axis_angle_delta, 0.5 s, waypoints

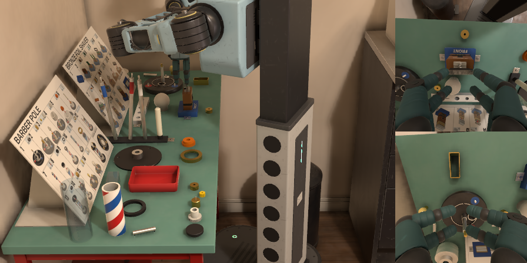R 472 -320 110, 0 0 -100, -42 91 0, 14, tips 19 -15 109, 19 15 109, -19 15 109, -19 -15 109. L 332 -121 135, 0 2 -100, -47 88 2, 41, tips 18 28 131, 19 -29 131, -19 -25 130, -19 25 130. Base. Camera -671 1468 906, 45 -76 -47, -87 -49 -5

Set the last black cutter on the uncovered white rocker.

right position: 0.0 0.0 0.0; rotation: -0.92 0.39 0.06 0.1; gripper: 1.4; thumb: 0.0 -0.1 0.0; index: 0.0 0.0 0.0; middle: 0.0 0.0 0.0; ring: 0.0 0.0 0.0
left position: -0.1 -0.5 -0.5; rotation: -0.57 -0.14 -0.81 1.6; gripper: 2.5; thumb: 0.0 -0.2 0.0; index: 0.0 0.4 -0.1; middle: 0.0 0.0 0.0; ring: 0.0 0.0 0.0
